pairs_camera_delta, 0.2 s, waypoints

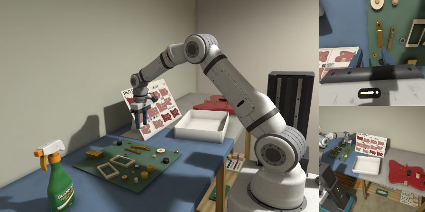R -89 93 1093, 2 96 28, -49 26 -84, 51. Base. Camera 501, -5 -96 -26

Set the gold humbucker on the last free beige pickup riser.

position x=+0 y=+0 z=+0 rotation rx=+0.0 ry=+0.0 rz=+0.0 | base forward=+24 left=+0 turn_left=+0.6
